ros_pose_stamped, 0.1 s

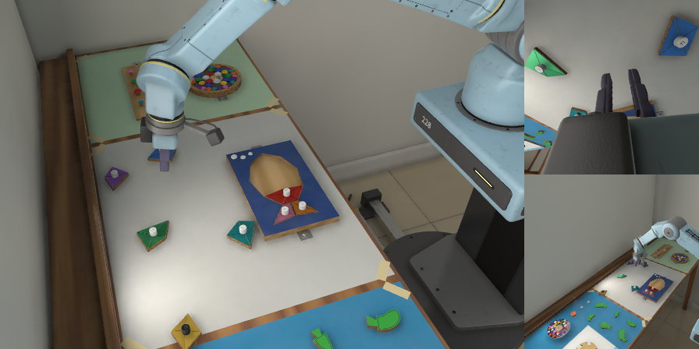R 708 -120 64, 15 -3 -99, -25 -97 0, 22. Base. Camera 774 637 690, -24 -71 -67, -94 33 -1
pose: {position: {x: 0.7081, y: -0.1205, z: 0.0639}, orientation: {x: 0.989, y: -0.124, z: 0.075, w: 0.007}}
gripper: {position: 0.0220}
base: {forward: 0.0000, left: 0.0000, turn_left: 0.000}

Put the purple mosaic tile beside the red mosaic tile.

pose: {position: {x: 0.7510, y: -0.1449, z: 0.0638}, orientation: {x: 0.995, y: -0.007, z: 0.098, w: -0.005}}
